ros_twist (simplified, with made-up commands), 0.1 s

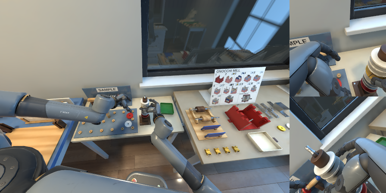R 527 62 200, 44 84 -33, 86 -50 -13, 50, tips 17 1 123, 28 91 125, 6 44 75, -13 40 66. L 502 172 208, 13 -48 -87, -93 -37 7, 49, tips 17 -1 123, 28 -91 125, 6 -44 75, -13 -40 67. Head 8 47. Camera 129 12 715, 67 10 -73, 15 -99 0

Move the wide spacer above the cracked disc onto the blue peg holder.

right_twist: {linear: {x: 0.000, y: 0.000, z: 0.000}, angular: {x: 0.00, y: 0.00, z: 0.00}}
right_gripper: {position: 0.047}
right_thumb: {thumb_x: -0.001, thumb_y: 0.034, thumb_z: 0.000}
right_index: {index_x: 0.000, index_y: -0.035, index_z: 0.003}
right_middle: {middle_x: 0.000, middle_y: 0.000, middle_z: 0.000}
right_ring: {ring_x: 0.000, ring_y: 0.000, ring_z: 0.000}
left_twist: {linear: {x: 0.000, y: 0.000, z: 0.000}, angular: {x: 0.00, y: 0.00, z: 0.00}}
left_gripper: {position: 0.050}
left_thumb: {thumb_x: 0.000, thumb_y: 0.000, thumb_z: 0.000}
left_index: {index_x: 0.000, index_y: 0.000, index_z: 0.000}
left_middle: {middle_x: 0.000, middle_y: 0.000, middle_z: 0.000}
left_ring: {ring_x: 0.000, ring_y: 0.000, ring_z: 0.000}
head: {pan: 0.00, tilt: 0.00}
